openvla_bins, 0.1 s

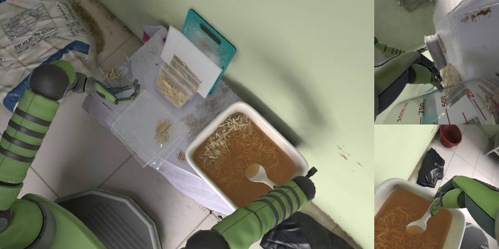R 319 230 1302, -34 -12 93, 57 76 31, 3, tips 14 33 146, 23 50 144, 6 52 144. L -200 -154 1434, 86 -39 31, -47 -86 20, 8, tips 15 -31 146, 23 -54 143, 6 -54 143. Camera 1447, 1 -23 -97

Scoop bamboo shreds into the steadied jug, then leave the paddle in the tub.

128 128 128 128 128 128 4 127 122 128 129 132 130 128 131 130 128 128 128 128 128 128 0 128 128 128 128 127 129 128 128 128
